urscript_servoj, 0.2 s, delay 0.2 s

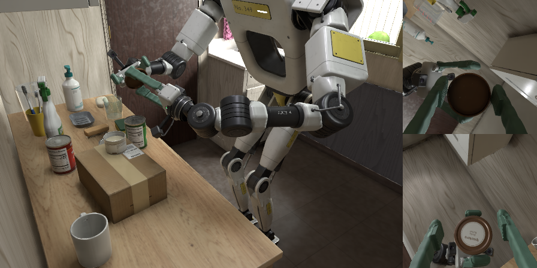R joints 63 5 -32 76 -32 24 -123, 689 99 319, 31 87 39, 90 -14 -41, 88. L joints 65 38 -33 84 -33 37 -11, 692 151 299, 32 -93 19, 43 32 84, 71. Torso joints 474. Camera 1014 967 606, -49 -73 -48, -83 55 1
servoj([1.1054, 0.0953, -0.5502, 1.3210, -0.5504, 0.4197, -2.1531]) # right
rq_move(74) # right
servoj([1.1343, 0.6591, -0.5769, 1.4576, -0.5830, 0.6503, -0.1952]) # left
rq_move(110) # left
set_torso([0.474])

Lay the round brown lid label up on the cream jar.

servoj([1.1180, 0.0426, -0.5915, 1.2510, -0.5178, 0.4342, -2.1937]) # right
rq_move(80) # right
servoj([1.1344, 0.6590, -0.5768, 1.4586, -0.5833, 0.6494, -0.1946]) # left
rq_move(120) # left
